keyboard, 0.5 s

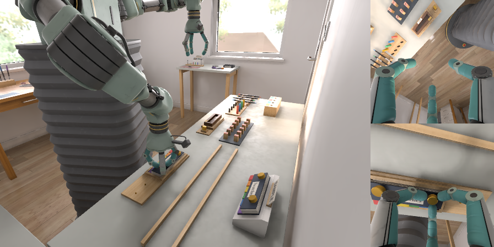R -90 431 554, 0 100 0, -77 -1 -64, 25, tips 0 -20 132, 17 10 132, -18 11 133. L 43 106 1058, 1 100 0, -71 0 -70, 75, tips 0 46 146, 39 -23 146, -39 -23 146. Base. Camera 460, -1 43 90, 100 3 0

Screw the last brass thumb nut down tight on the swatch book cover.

R> i1 q59 index 1 0 1 L> x1
